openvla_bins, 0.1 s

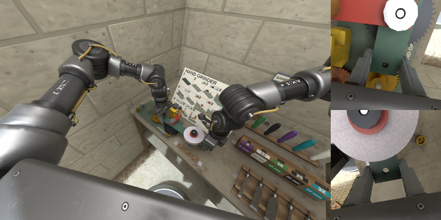R 196 165 520, -2 63 77, 68 -56 48, 40. L -5 53 678, 11 72 69, -68 56 -48, 40. Base. Camera 619, 0 -65 -76

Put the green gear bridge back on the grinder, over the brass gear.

128 128 128 128 128 128 69 128 127 127 128 128 128 0 128 128 128
